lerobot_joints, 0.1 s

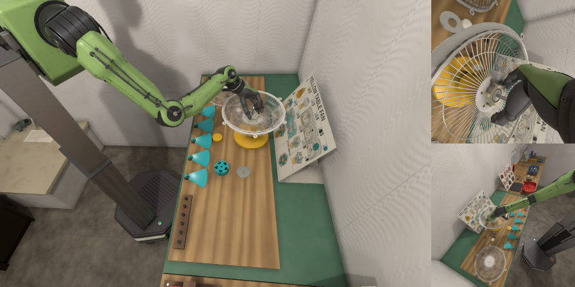R joints 12 34 83 -71 -17, 483 -516 174, -27 -65 -71, 95 -5 -31, 66, tips 15 4 124, 21 79 125, 6 90 125, -10 40 66. Torso joints 929. Base. Camera -153 -857 887, 44 42 -79, 62 -78 -7
{"j1.pos": 11.5, "j2.pos": 34.1, "j3.pos": 82.8, "j4.pos": -71.3, "j5.pos": -17.0, "grip.pos": 69, "thumb_x.pos": 15.0, "thumb_y.pos": 3.6, "thumb_z.pos": 124.2, "index_x.pos": 21.2, "index_y.pos": 79.3, "index_z.pos": 125.3, "middle_x.pos": 6.2, "middle_y.pos": 89.8, "middle_z.pos": 125.3, "ring_x.pos": -10.2, "ring_y.pos": 40.0, "ring_z.pos": 66.2, "t1.pos": 928.9, "forward.pos": 0.0, "left.pos": 0.0, "turn_left.pos": 0.0}

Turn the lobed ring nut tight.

{"j1.pos": -2.6, "j2.pos": 40.5, "j3.pos": 88.2, "j4.pos": -47.1, "j5.pos": -1.7, "grip.pos": 74, "thumb_x.pos": 15.1, "thumb_y.pos": 3.5, "thumb_z.pos": 124.1, "index_x.pos": 30.2, "index_y.pos": 90.3, "index_z.pos": 125.3, "middle_x.pos": 6.1, "middle_y.pos": 90.2, "middle_z.pos": 125.3, "ring_x.pos": -10.2, "ring_y.pos": 40.0, "ring_z.pos": 66.2, "t1.pos": 928.6, "forward.pos": 0.1, "left.pos": 0.0, "turn_left.pos": 0.1}
